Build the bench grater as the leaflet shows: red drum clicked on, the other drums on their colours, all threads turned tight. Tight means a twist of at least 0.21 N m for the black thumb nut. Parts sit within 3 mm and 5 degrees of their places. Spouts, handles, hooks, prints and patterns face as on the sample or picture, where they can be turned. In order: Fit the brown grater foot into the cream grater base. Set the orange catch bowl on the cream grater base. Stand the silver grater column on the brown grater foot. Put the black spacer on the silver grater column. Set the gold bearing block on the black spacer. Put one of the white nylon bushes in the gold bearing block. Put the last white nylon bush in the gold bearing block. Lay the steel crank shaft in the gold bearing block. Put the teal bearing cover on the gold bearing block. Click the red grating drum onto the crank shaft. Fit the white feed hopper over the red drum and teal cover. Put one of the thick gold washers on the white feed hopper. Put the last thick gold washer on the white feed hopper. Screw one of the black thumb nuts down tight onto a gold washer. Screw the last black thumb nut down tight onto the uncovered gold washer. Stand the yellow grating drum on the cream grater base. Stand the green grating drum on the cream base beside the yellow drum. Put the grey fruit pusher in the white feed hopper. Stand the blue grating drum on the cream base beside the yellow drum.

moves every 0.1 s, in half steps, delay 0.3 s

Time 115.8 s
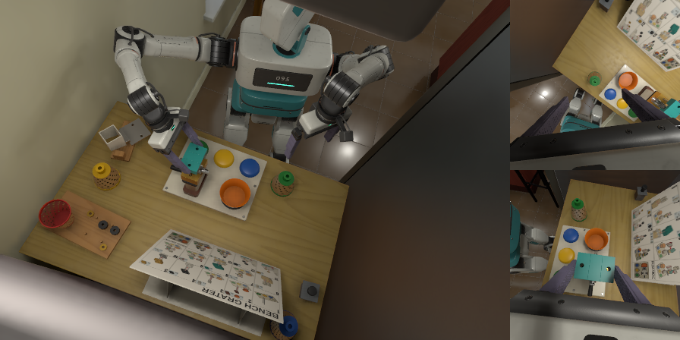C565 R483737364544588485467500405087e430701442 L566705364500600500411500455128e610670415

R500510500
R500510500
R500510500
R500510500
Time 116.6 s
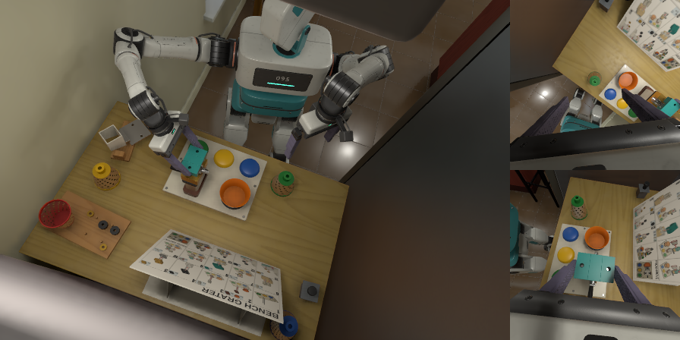C565 R483742364545588485467501405087e429702443 L566705364500600500411500455128e610670415

R500508500
hold
hold
R500500500
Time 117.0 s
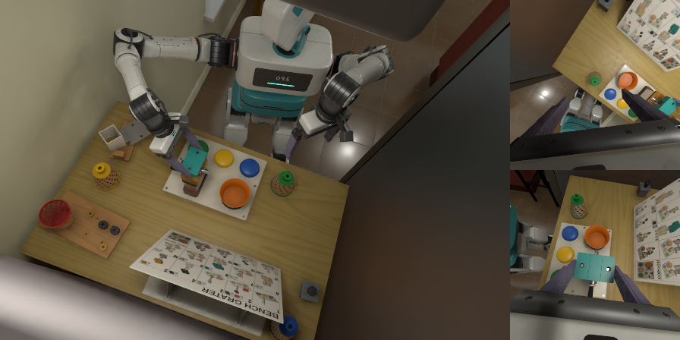C565 R483744364545588485467501405087e429703443 L566705364500600500411500455128e610670415

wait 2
R500504500
R500510500
R500518500
R500524500
R501524502
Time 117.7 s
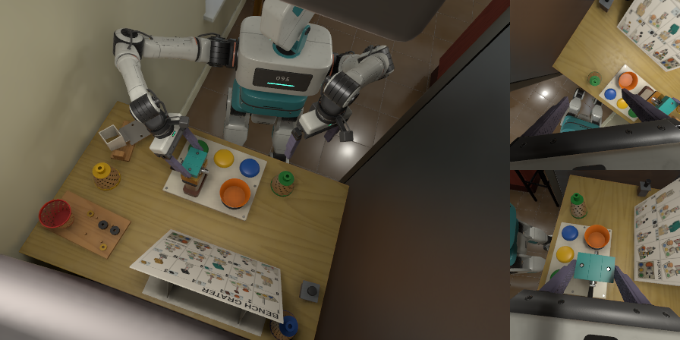C565 R483745364545588485467501405087e428704443 L566705364500600500411500455128e610670415

R501518502
R500512500
R498506501
R498502501
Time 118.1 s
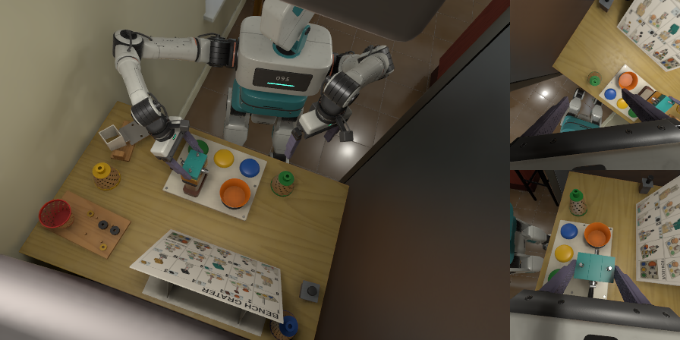C565 R483750364545588485467500405087e428706443 L566705364500600500411500455128e610670415

hold
hold
R500502500500500500510
hold
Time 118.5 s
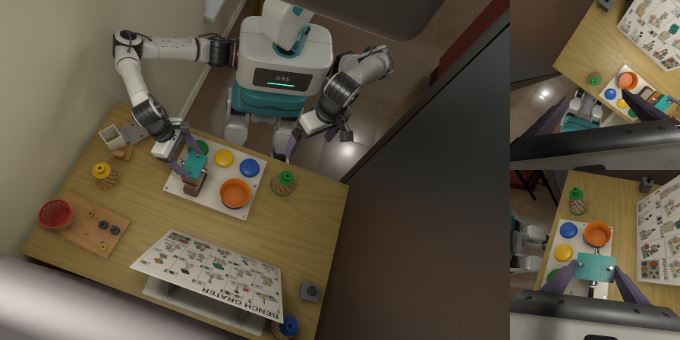C565 R483751364545588485467500405087e427706444 L566705364500600500411500455128e610670415

hold
hold
hold
hold
R500500500
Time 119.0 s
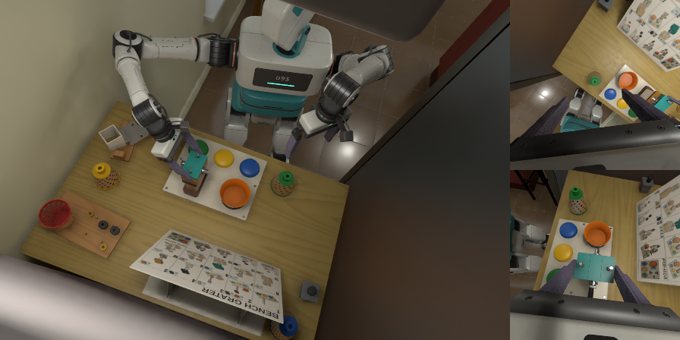C565 R483751364544588484467500405097e427707444 L566705364500600500411500455128e610670415

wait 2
R500494500 L506500510
R500488500 L517500522
R501476502 L531498542
R502462499 L544500560
R499452498e512474495 L554498575
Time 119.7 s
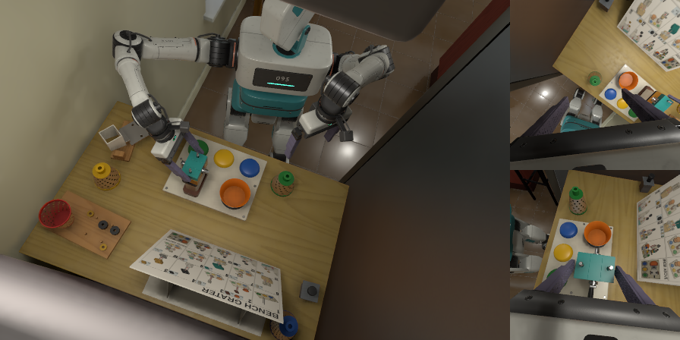C565 R483751364545588485467500405097e427707444 L567705364500600500411500454128e612669416

R495448497500498503500 L561498582e588480558
R479458491497496508500 L557500578e578488556
R460474485493492514516 L549500566e565496547
R432494474487486522500 L535500546
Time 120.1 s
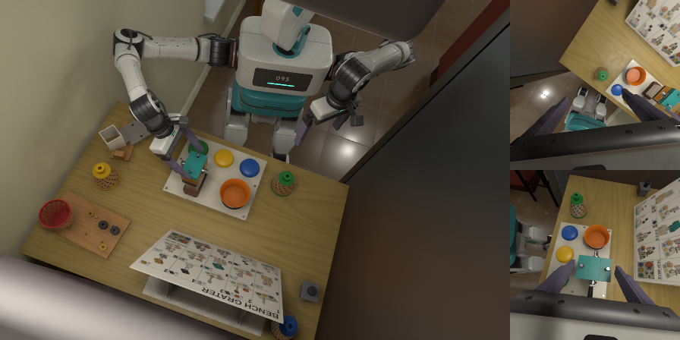C565 R483743364545588485467500405097e429703443 L576705376500600500411500454128e628664424

R413510464484482527500 L519500528
R402522461484480533500 L509500513
R396524460483478536500
R395524459485476537500
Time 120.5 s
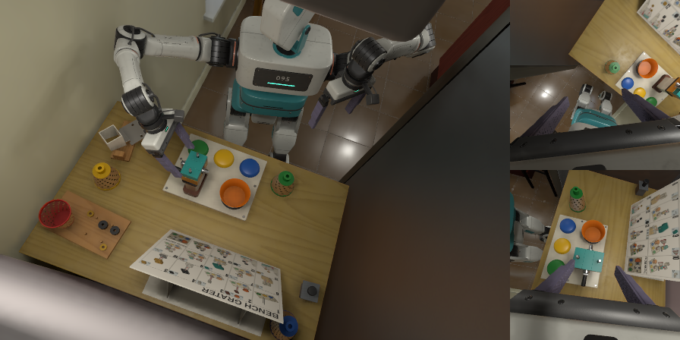C565 R474737361536592482474492404097e431699441 L587705391500600499411499454128e643663435

R395524459485478537500
R394524457488478537500
R392522459489478539500e503500492
R395520459489478539500e503500492 L500500500
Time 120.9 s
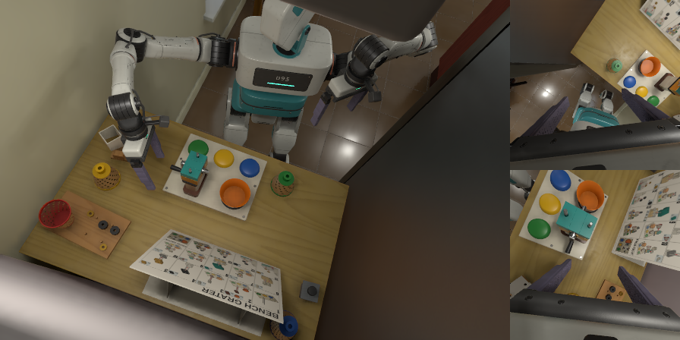C565 R452742352516596476495476403113e431700439 L588705393500600500411500454128e644663436

R395520459490478540500e502506490
R395520459493478541500e502510487
R397520457494478539500e504512486
R394520457494478539500
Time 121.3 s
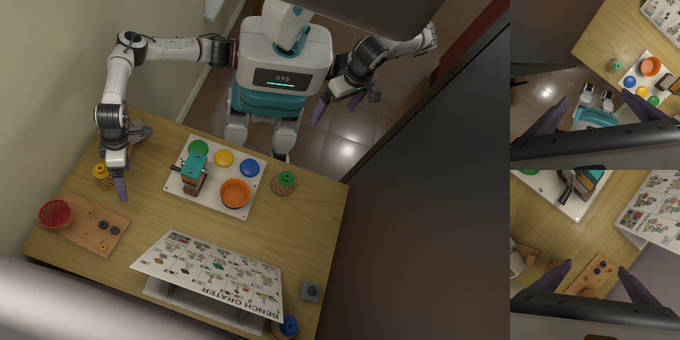C565 R429747343494595469520470407113e432701437 L588705393500600500411500454128e644663436

R394518457496478541500
R395518459497480542500
R398518459500482543500
R406516462499482538500
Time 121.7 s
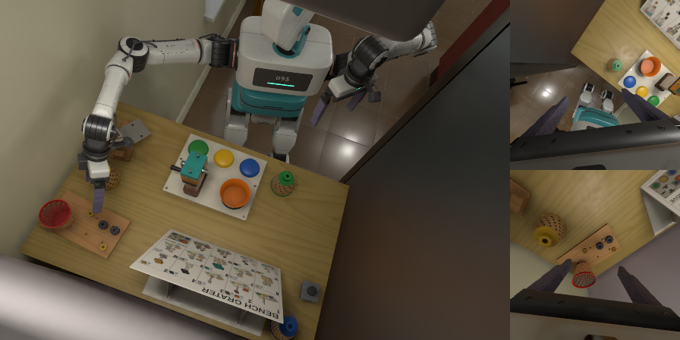C565 R405751334473588462543476413113e433704433 L588705393500600500411500454128e644663436

R420514466499484533500
R444512475500490524500
R467508484498494515500
R485504492
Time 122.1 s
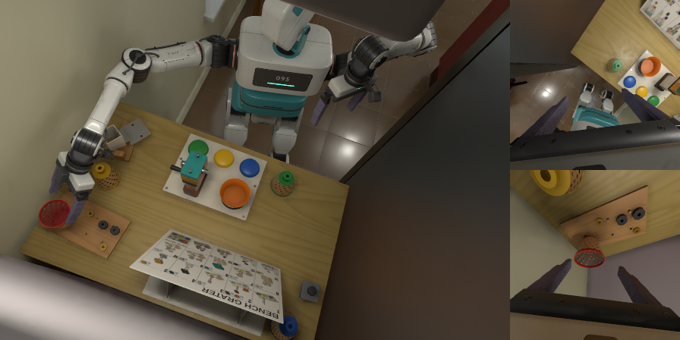C565 R383755326454577457561492421113e435709427 L588705393500600500411500454128e644663436

R495502497
hold
hold
hold
